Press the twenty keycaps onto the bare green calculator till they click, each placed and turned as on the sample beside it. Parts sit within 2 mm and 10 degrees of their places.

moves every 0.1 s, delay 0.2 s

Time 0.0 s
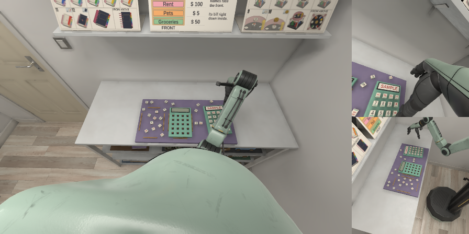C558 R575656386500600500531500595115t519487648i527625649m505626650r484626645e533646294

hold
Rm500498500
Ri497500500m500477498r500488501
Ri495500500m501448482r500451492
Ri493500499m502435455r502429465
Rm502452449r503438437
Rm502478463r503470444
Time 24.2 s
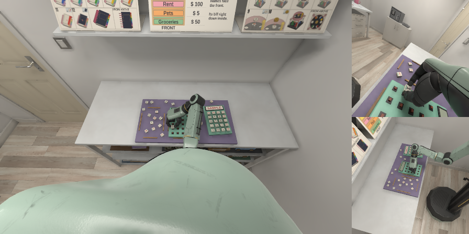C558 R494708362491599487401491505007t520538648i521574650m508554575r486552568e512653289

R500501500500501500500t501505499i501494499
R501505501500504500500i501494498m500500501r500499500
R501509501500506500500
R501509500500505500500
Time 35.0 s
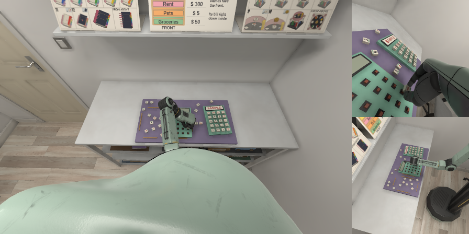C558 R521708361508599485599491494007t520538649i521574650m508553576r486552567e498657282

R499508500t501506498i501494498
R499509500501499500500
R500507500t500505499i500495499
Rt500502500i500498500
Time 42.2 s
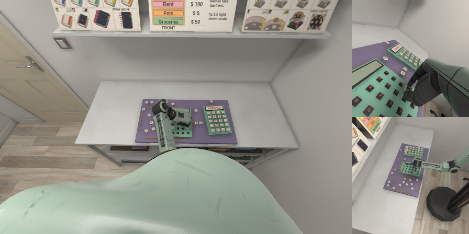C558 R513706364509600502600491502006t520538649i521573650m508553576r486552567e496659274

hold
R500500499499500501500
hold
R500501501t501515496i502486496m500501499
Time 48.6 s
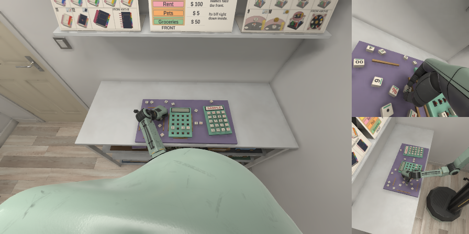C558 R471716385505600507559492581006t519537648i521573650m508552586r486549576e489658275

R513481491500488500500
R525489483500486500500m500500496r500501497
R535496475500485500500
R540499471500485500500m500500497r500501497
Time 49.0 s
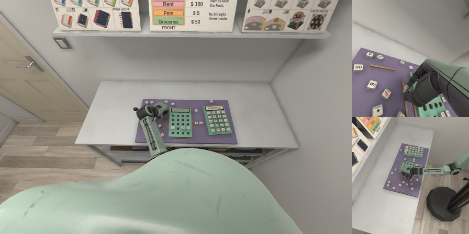C558 R473706384504600507553492584006t519537648i521573650m508552581r486549573e492660271

R542500469500486500500m500501497r500501497
R541501470500486500500
R537504473500485500500
R528508481500485500500
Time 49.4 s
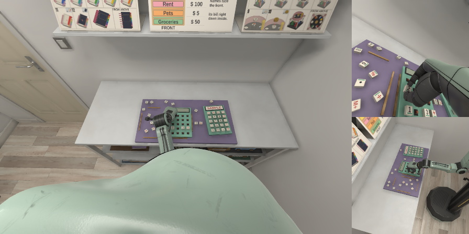C558 R490704371502600508530492595006t519537648i521573650m508553577r486551569e501664253

R517511488500487500500
R508508495500493499500
R502503499500498499500
hold
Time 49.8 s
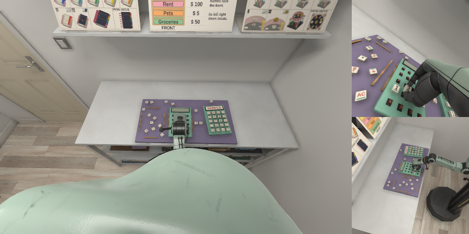C558 R502707362500600509509491599007t519537648i521573650m508553576r486551568e503664242

hold
R500504500
R500508499
R500510499
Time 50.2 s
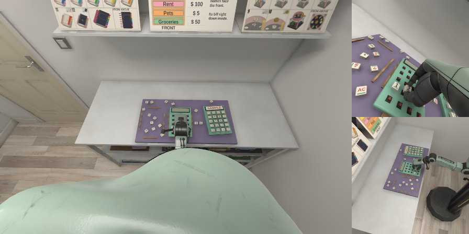C558 R503708362500600509507491599007t519537648i521573650m508553576r486551568e503664241

R500508500t502511497i501489497m500501500r500501500
Rt501504499i501496499m500501500r500501500
Rt500499500i500501500m500499500r500499500
R500499500m500499500r500499500
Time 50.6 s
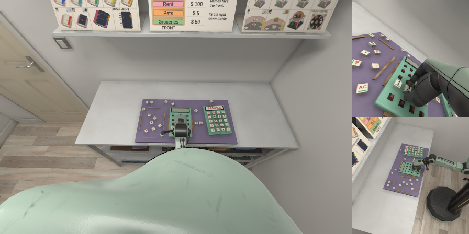C558 R503711361500600509507491599007t519537648i521573650m508554576r486551568e503664240

R500499499t500499500i500501500
R500498499t500499500
R500497499t500497500i500503500
R500491501t500493500i499508500m500500502r500499503
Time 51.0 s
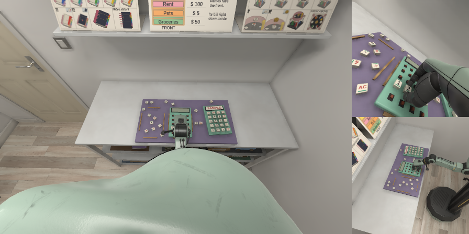C558 R503711361500600509507491599009t519535649i521575650m508553576r486551568e503664240

R500487505m500499505r500499506
R502491514t500497500m500499510r500499506
R504499520m500500510r500499507
R503506515m500500506r500499506
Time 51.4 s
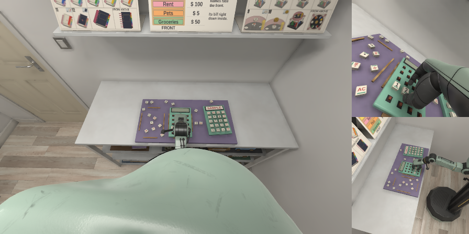C558 R503708362500600509507491599018t519530649i521581650m508553578r486550570e503664241

R501509505m500500503r500499505
R500502502m500500503
R500499502
R500502503
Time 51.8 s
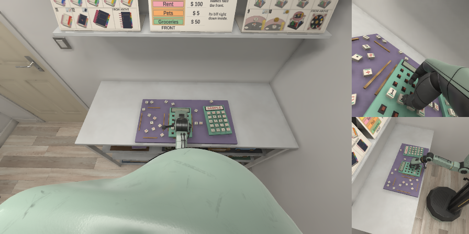C558 R504709368500600508507492599020t519529649i520583650m508552587r486548578e503664247

R500507501
R500508499
Rt501501500
hold
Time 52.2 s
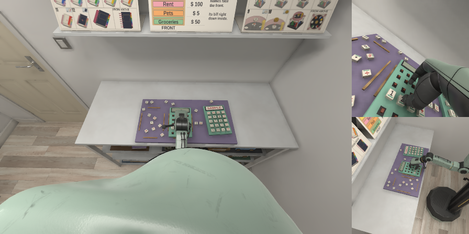C558 R504709369500600509507491599020t519529649i520583650m508552590r486548579e503664248

hold
R501499500t501500501
R500492499500502500500i500497500
R496489498501508500500
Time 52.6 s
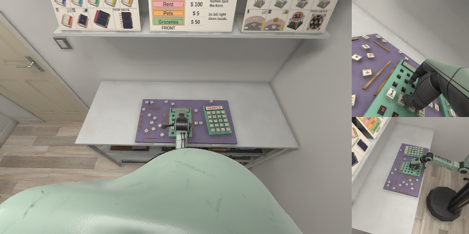C558 R504709369500600508507492599019t519530648i520583650m508552590r486548579e503664249

R491491494501514499500t500505499i500493499m500500499r500500499
R483494487500517499500t500502500i500499500m500501500r500500501
R475497482500518500500
R470498479500518500500m500500501r500500501
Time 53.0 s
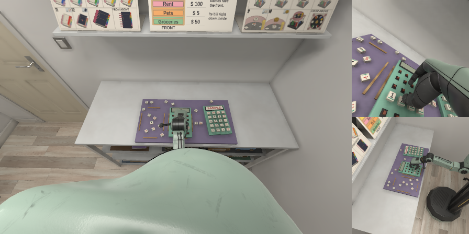C558 R502705367501600508518491598017t520530649i520580650m508552589r486548579e503664247

R467499476500518500500
R465500475500518500500
R465501475499517500500
R467504478499517501500
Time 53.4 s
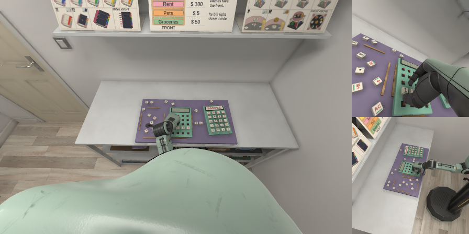C558 R490704358504600508545491589016t520532649i521580650m508552590r486548580e503664243

R472507481499518501500
R481514487498518500500
R488517492498516500500
R494512496498510501500
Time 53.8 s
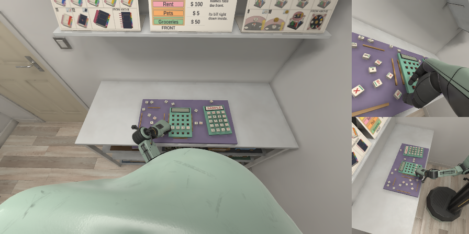C558 R476706348506599508567490573016t520532649i521580650m508552590r486548580e502664247

hold
hold
hold
R504505508
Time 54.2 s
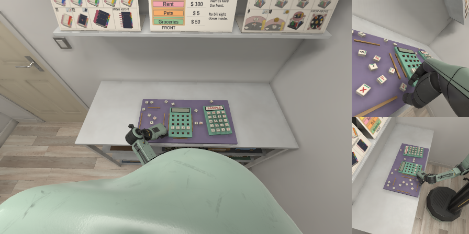C558 R473711346507600506578491562016t520532649i521580650m508552590r486548580e499664251

R507511515
R506514512
R503514505t500503500i500497500
R501512501t500507500i501494500
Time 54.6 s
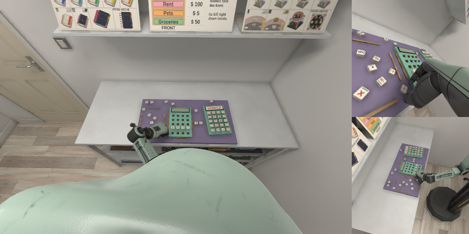C558 R475713349506600505578492562016t520532649i521580650m508552590r486548580e498663253

R501508499i501494500
R500504499t500506500i501494500
R500502500500500499500t500504499i500495499m500500499r500500499
Rt501509497i501489497m500500497r500500497
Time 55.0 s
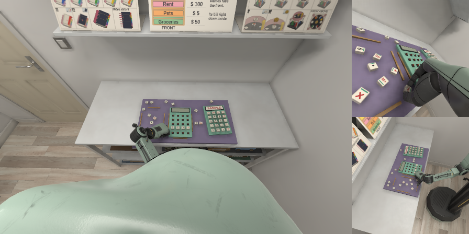C558 R475718351506600505578492562010t520536649i521577651m508552590r486548580e498663253

Rt501513495i502486495m500499496r500500496
R501497500t501511496i501489496m500500496
R501490500t502514496i502488496m500500496r500500496
R500479500t502517496i502486496m500500496
